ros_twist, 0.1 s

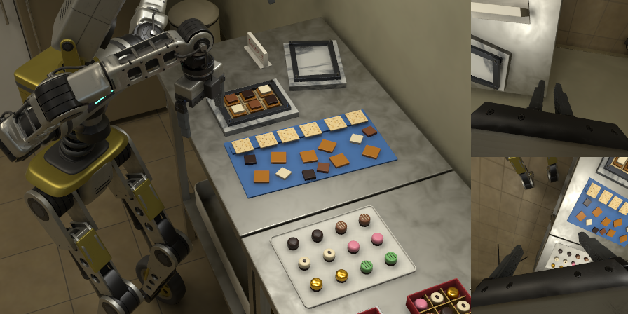R 403 22 315, 0 0 -100, 0 100 0, 110. L 66 779 120, 18 21 -96, -78 62 -1, 19. Base. Camera 1203 -875 1329, -45 57 -69, 81 59 -4

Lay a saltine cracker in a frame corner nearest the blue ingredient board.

right_twist: {linear: {x: 0.000, y: 0.000, z: 0.000}, angular: {x: 0.00, y: 0.00, z: 0.00}}
right_gripper: {position: 0.110}
left_twist: {linear: {x: 0.108, y: -0.079, z: -0.008}, angular: {x: -0.09, y: 0.00, z: 0.00}}
left_gripper: {position: 0.058}
cmd_vel: {linear: {x: 0.000, y: 0.000}, angular: {z: 0.00}}
